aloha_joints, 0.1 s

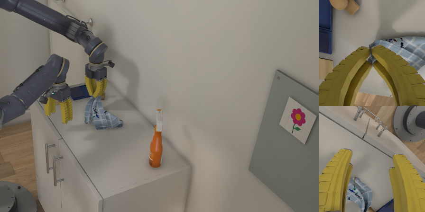R joints 57 27 -69 111 112 -131 51, 504 -94 891, 0 0 -100, -95 31 0, 71. L joints 55 29 -61 98 107 -129 -10, 580 153 876, 0 0 -100, 91 -41 0, 0. Camera 1129 -1434 1907, -13 83 -54, 97 21 9
[0.953, 0.502, -1.068, 1.714, 1.859, -2.244, -0.169, 0.00, 1.000, 0.471, -1.210, 1.931, 1.946, -2.278, 0.883, 0.64]

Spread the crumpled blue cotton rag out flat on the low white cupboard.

[0.932, 0.512, -1.032, 1.721, 1.851, -2.213, -0.207, 0.01, 0.982, 0.412, -1.198, 1.865, 1.915, -2.290, 0.745, 0.38]
